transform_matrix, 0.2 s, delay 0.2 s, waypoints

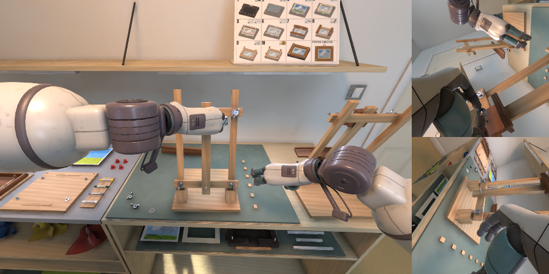R 645 -239 1007, 57 -15 -81, 29 96 2, 78, tips 21 9 153, 34 107 155, 9 107 154. L 683 2 1244, 97 -2 -25, 2 100 -3, 5, tips 24 -39 133, 27 -74 136, 9 -55 84. Base. Head 0 30. Camera 217 -1 1444, 87 0 -50, 0 -100 0
right matrix: -0.768 0.294 0.568 0.645 0.252 0.955 -0.154 -0.239 -0.588 0.024 -0.808 1.007; gripper: 0.078; thumb: 0.021 0.009 0.153; index: 0.034 0.107 0.155; middle: 0.009 0.107 0.154
left matrix: -0.251 0.016 0.968 0.683 -0.024 0.999 -0.022 0.002 -0.968 -0.029 -0.250 1.244; gripper: 0.005; thumb: 0.024 -0.039 0.133; index: 0.027 -0.074 0.136; middle: 0.009 -0.055 0.084
base: 0.000 0.000 0.000
head: 0.001 0.525

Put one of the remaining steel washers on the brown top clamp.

right matrix: -0.769 0.292 0.569 0.645 0.252 0.956 -0.150 -0.237 -0.587 0.028 -0.809 1.007; index: 0.034 0.108 0.155
left matrix: -0.250 0.004 0.968 0.703 -0.002 1.000 -0.005 -0.002 -0.968 -0.003 -0.250 1.248; gripper: 0.001; thumb: 0.024 -0.042 0.132; index: 0.027 -0.070 0.134; middle: 0.009 -0.055 0.081
